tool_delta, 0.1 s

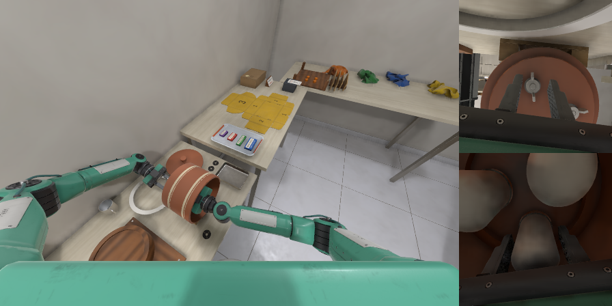R -205 601 331, -86 -1 50, -46 41 -79, 63. L -293 687 385, 81 42 -42, 49 -9 87, 36. Base. Head 0 48. Camera 768, 0 75 67, 100 0 0

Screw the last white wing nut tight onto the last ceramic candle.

L500500501500500501497 B500500500
